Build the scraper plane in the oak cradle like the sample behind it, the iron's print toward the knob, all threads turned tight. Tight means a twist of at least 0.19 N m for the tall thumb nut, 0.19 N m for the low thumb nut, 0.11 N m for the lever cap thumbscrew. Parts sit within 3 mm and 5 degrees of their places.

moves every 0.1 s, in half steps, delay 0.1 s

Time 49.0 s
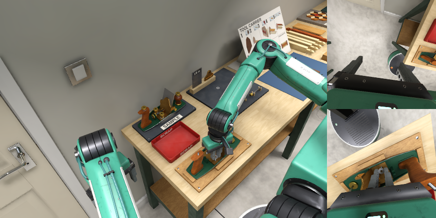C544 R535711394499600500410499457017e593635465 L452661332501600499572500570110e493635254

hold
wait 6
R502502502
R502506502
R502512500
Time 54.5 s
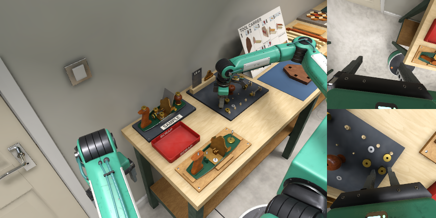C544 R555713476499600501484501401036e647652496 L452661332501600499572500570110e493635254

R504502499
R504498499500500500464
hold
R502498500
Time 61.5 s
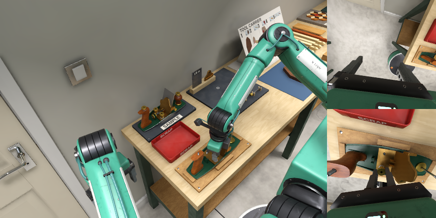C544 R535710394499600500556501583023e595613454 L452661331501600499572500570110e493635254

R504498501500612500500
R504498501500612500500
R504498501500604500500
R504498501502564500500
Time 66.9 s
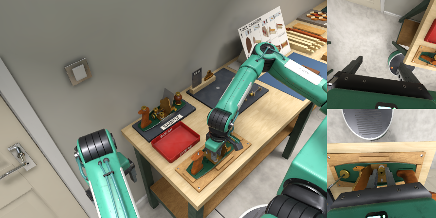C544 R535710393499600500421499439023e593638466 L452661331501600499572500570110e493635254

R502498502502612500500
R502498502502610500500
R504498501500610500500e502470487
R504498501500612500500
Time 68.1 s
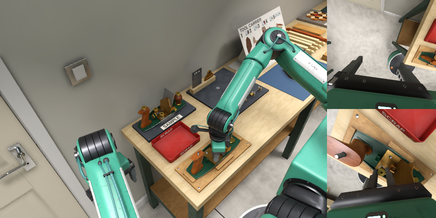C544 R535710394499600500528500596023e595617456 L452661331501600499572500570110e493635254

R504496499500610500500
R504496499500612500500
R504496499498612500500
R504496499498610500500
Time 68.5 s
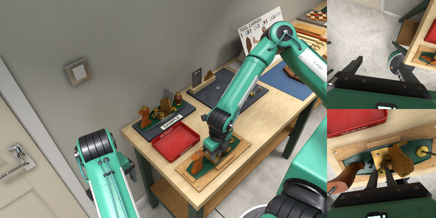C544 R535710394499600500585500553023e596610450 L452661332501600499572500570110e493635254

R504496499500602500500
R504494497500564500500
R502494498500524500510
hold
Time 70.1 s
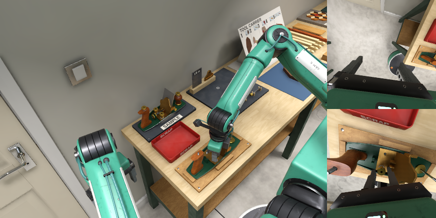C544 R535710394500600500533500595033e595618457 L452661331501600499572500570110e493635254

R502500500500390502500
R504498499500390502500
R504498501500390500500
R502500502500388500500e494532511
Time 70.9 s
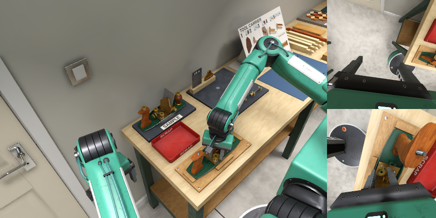C544 R535710394499600500401500513033e593635465 L452661331501600499572500570110e493635254

R502498500500388500500
R504498499500390500500
R504498499500390500500e497522507
R502500502500388502500
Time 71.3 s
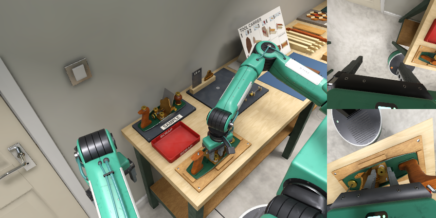C544 R535710393500600500418500443033e593639466 L452661331501600499572500570110e493635254

R502500500500388502500
R502500500500390500500
R502498500502390500500e496518503
R504498499502390500500
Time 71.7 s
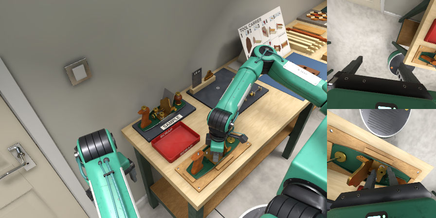C544 R535710394499600500487500401033e592644468 L452661331501600499572500570110e493635254

R504498499500396500500
R502498500500434500500
hold
hold
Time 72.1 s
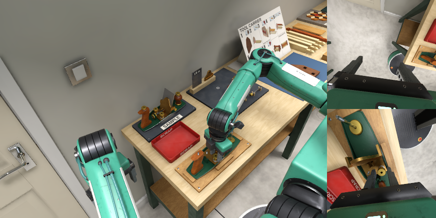C544 R535710394499600500555500416033e592647468 L452661331501600499572500570110e493635254

R504498499500500500500
R504498501500500500467
hold
R502500500
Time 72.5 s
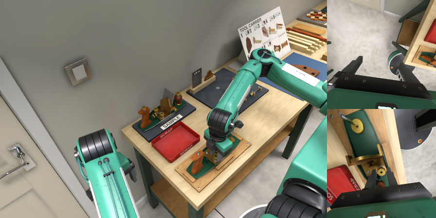C544 R535710394499600500555500417023e592647468 L452661331501600499572500570110e493635254

hold
hold
hold
R502500500500546500500e499488496
R502500500500594500500
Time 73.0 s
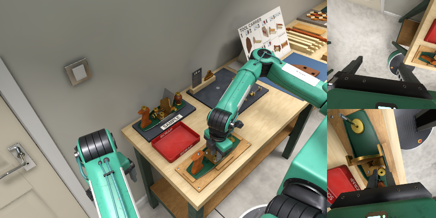C544 R535710394499600500551500414023e592647468 L452661331501600499572500570110e493635254

R502500500500610500500
R502498500500610500500
R502498502500612500500
R502498502500612500500e501476494
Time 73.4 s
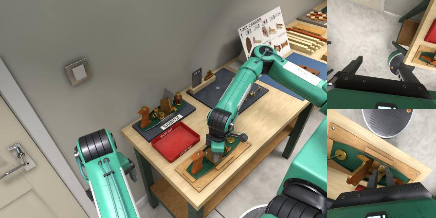C544 R535710393500600500472500404023e592643467 L452661331501600499572500570110e493635254

R502498502500610502500
R502498502500610502500
R502498502500612500500
R502498502500612500500e503474491
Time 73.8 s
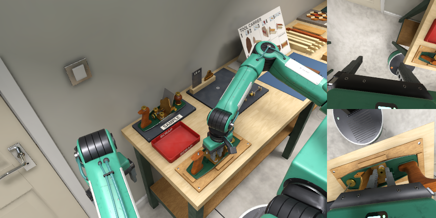C544 R535710393499600500410499456023e593638466 L452661331501600499572500570110e493635254

R502498502500612500500
R502498502500612500500
R502498502500610500500
R504498501500610500500e501468486
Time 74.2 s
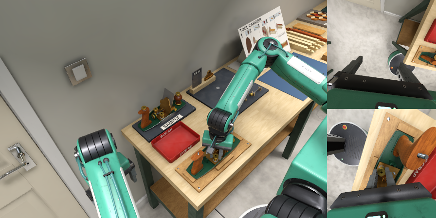C544 R535710393499600500412500547023e593631464 L452661331501600499572500570110e493635254

R504498501500612500500
R504498501500612500500
R504498501500610500500
R504498501500610500500e502462475
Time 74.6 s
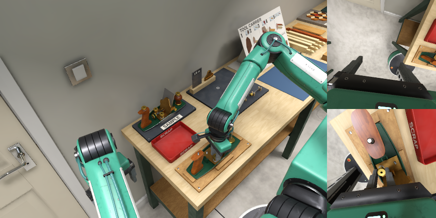C544 R535710394499600500476500597023e594624461 L452661331501600499572500570110e493635254

R504496501500612500500
R504496499500612498500
R504496499500612498500
R504496499500610500500
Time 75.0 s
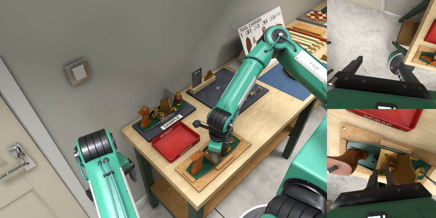C544 R535710394499600500556501583023e595615455 L452661332501600499572500570110e493635254

R504496499500610500500
R504496499500612500500
R504496497500612500500e502454453
R504496497500602500500
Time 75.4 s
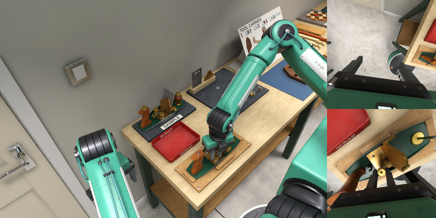C544 R535710394499600500597501524023e596609449 L452661332501600499572500570110e493635254

R502496498500564500500
R502496498500524500510
hold
hold
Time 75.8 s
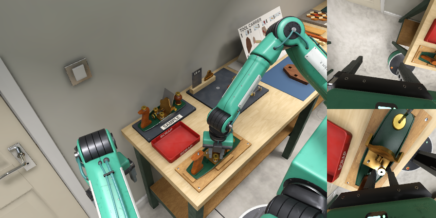C544 R535710394499600500599501484033e596602443 L452661331501600499572500570110e493635254

hold
R504498501500490500500
R504498501500452500500
R502498500500412500500
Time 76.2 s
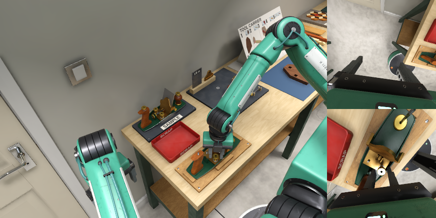C544 R535710394499600500600501492033e596603443 L452661331501600499572500570110e493635254

R502500502500394500500
R502500502500390500500
R502498500500388502500
R502498500500388502500
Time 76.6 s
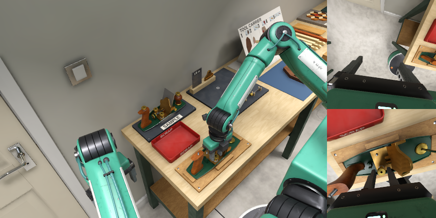C544 R535710394500600500576500565033e595612452 L452661332501600499572500570110e493635254

R504500499502390500500e494536523
R504500501502390500500
R502498500500388500500
R502498500500388500500
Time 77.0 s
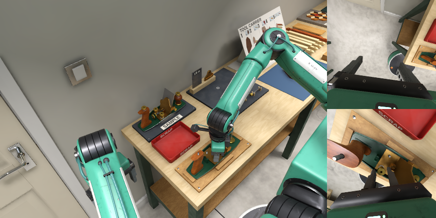C544 R535710394500600501502499600033e594620458 L452661331501600500572500570110e493635254

R502498500500390500500e495536517
R502498500500390500500
R502500500500390500500
R502500500500390500500e496530513
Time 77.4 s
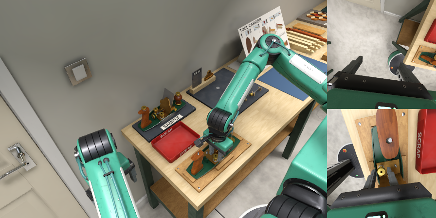C544 R535710394499600500427499569033e594628462 L452661331501600499572500570110e493635254

R504498499500388500500
R504498499500388500500
R502500500500390500500e496528509
R502500502500390500500
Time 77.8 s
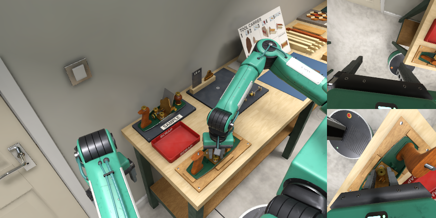C544 R535710394499600500402499481033e593636465 L452661331501600499572500570110e493635254

R502498500500388500500
R504498499500388500500
R502498500500390500500e496520503
R502500502500390500500
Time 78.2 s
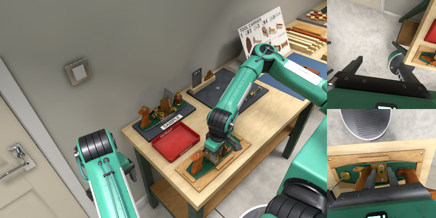C544 R535710393499600500440499420033e592641467 L452661331501600499572500570110e493635254

R502498500500388500500
R504498499500388500500
R504498499500390500500e496514501
R502500500500398500500
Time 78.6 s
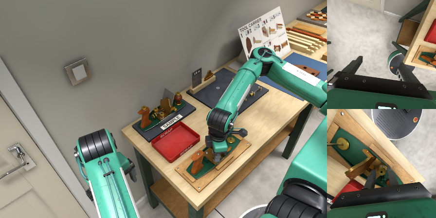C544 R535710394500600500519500402033e592646468 L452661331501600499572500570110e493635254

R502498500502436502500
R502498500500476502500
R502498500500496500500
hold
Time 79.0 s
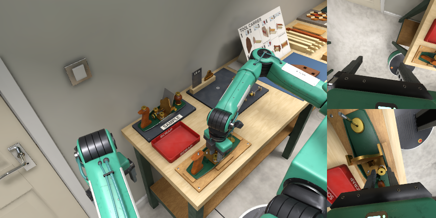C544 R535710394499600500555500417033e592647468 L452661331501600499572500570110e493635254

hold
R502498500500500500467
hold
hold
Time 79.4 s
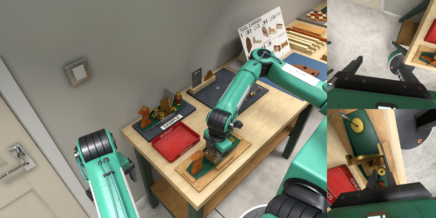C544 R535710393500600500555500417023e592647468 L452661331501600499572500570110e493635254

hold
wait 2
R504498501500548502500
R504498501500594502500
R504498501500610500500
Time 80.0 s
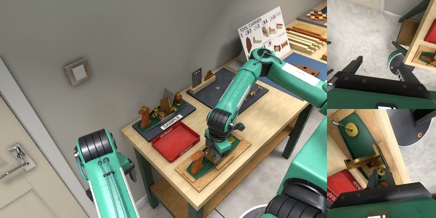C544 R535710393499600500534500406023e592647468 L452661331501600499572500570110e493635254

R504498499500610500500e501478494
R504498499500610500500
R504498499500612500500
R504498499500612500500
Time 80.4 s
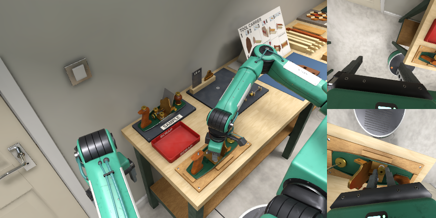C544 R535710394499600500453500412023e592642467 L452661331501600499572500570110e493635254

R504498499500612500500
R504498499500610500500e501474492
R502496500500610500500
R502496500500612500500
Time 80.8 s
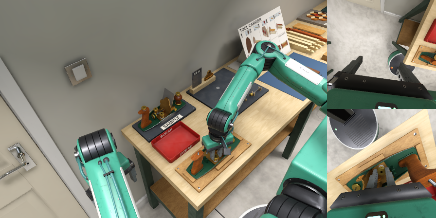C544 R535710394500600500403500476023e593638466 L452661332501600499572500570110e493635254

R502496498500612502500
R502496498500610502500e502470487
R502496498500610502500
R502496498500612502500
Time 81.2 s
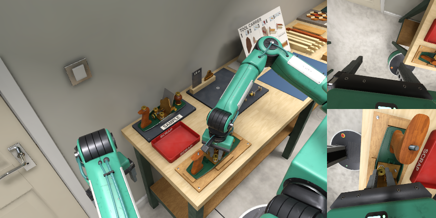C544 R535710394500600500423500564023e593630463 L452661332501600499572500570110e493635254

R502496498500612502500
R500496500500610502500e503464481
R500496500500610502500
R500496500500612502500
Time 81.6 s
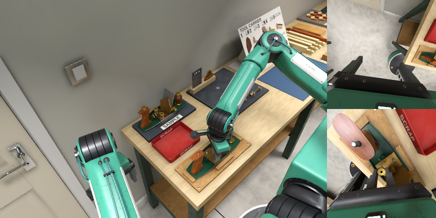C544 R535710394500600500486500599023e594625461 L452661331501600499572500570110e493635254

R500496500500612502500
R500496500500612502500e503458471
R500496500500610502500
R500494500500610502500
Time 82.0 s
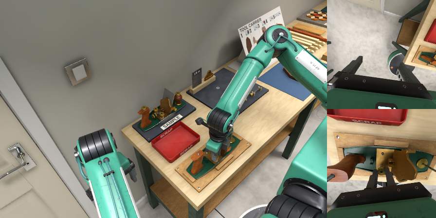C544 R535710394500600500565500576023e595617455 L452661331501600499572500570110e493635254

R500494500500612500500
R500494500500612500500
R500494500500604500500
R500494500500564502500
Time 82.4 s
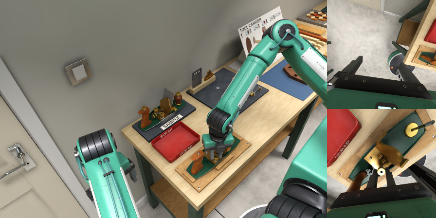C544 R535710394500600500600500504023e596608448 L452661331501600499572500570110e493635254

R500494500500522502510
R502494500500504500500
hold
hold
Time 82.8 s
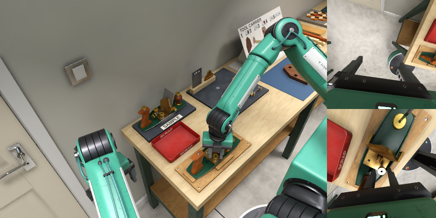C544 R535710393500600500599500484033e596604445 L452661331501600499572500570110e493635254

R502498502500492502500
R502498502500456502500
R504500501502418500500
R504500499502400500500
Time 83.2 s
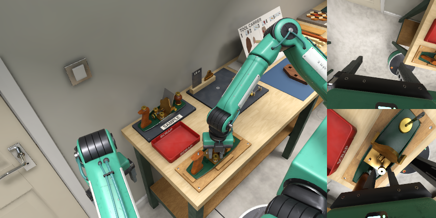C544 R535710394499600500600501507033e596606447 L452661331501600500572500570110e493635254

R502500500500396500500e492540532
R502498500500396500500
R502498500500396500500
R504500501500396500500
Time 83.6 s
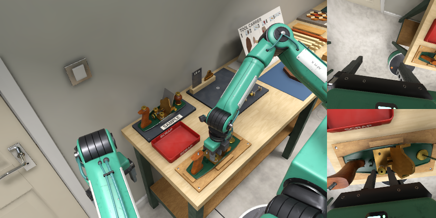C544 R535710393500600500558500581033e595616455 L452661331501600499572500570110e493635254

R504500501500396500500
R502498500500396500500
R502498500500396500500e495532515
R504500499500396502500
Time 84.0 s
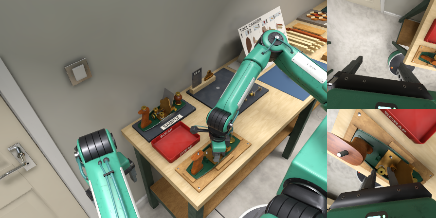C544 R535710394500600500493500600033e594623460 L452661331501600499572500570110e493635254

R504498499500396502500
R504498501500396500500
R502498502500396500500e496530511
R502500500500396500500
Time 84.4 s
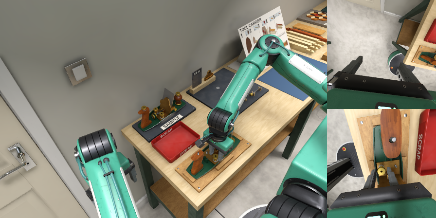C544 R535710394499600500418499558033e594631464 L452661332501600499572500570110e493635254

R502500500500396500500
R504500499500396500500
R502498500500396500500e495522505
R504498501500396500500
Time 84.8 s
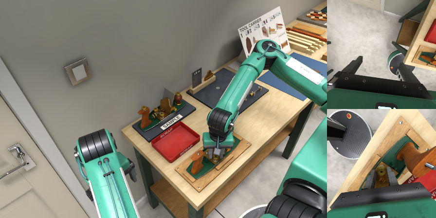C544 R535710394499600500400499493033e593636466 L452661331501600499572500570110e493635254

R504498499500396500500
R502500500502396500500
R502498500500396500500
R504498499500396500500e499518504
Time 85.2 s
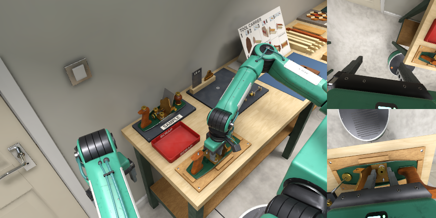C544 R535710394499600500435500424033e592641467 L452661331501600499572500570110e493635254

R504498501500404500500
R502498500500440500500
R502498500500478500500
hold
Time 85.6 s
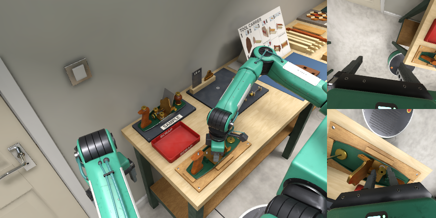C544 R535710394499600500485500401033e592644468 L452661331501600499572500570110e493635254

hold
R502500500500502500467
hold
hold
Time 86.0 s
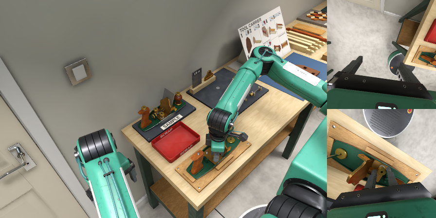C544 R535710394500600500485500401023e592644468 L452661331501600499572500570110e493635254

hold
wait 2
R504498501500544500500
R504498501500590500500
R502498502500606500500e501476494
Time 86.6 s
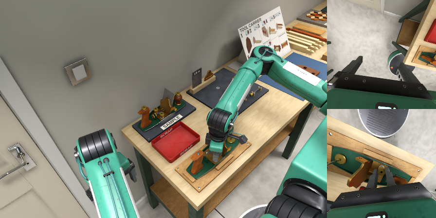C544 R535710394500600500463500407023e592644468 L452661331501600499572500570110e493635254

R502498502500608500500
R504498501502608500500
R504498501502610500500
R504498501500610500500
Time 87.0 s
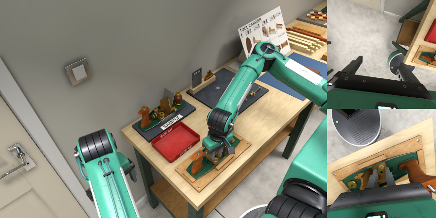C544 R535710393499600500408499462023e593639466 L452661331501600499572500570110e493635254

R504498501500608500500e502472489
R504498501500608500500
R504498501500608500500
R504496501500608500500
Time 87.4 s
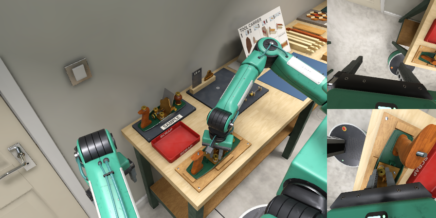C544 R535710393499600500409499541023e593633465 L452661331501600499572500570110e493635254

R504496501500608500500
R504496501500610500500
R504496501500610500500e500464480
R504496501500608498500
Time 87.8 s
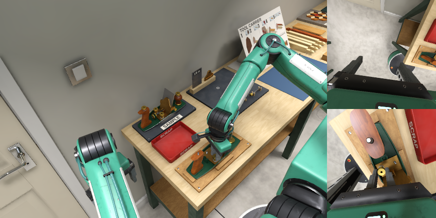C544 R535710394499600500467500594023e594628462 L452661331501600499572500570110e493635254

R504496501500608498500
R504496501500608500500
R504496501500608500500
R504496499500608500500e500458467
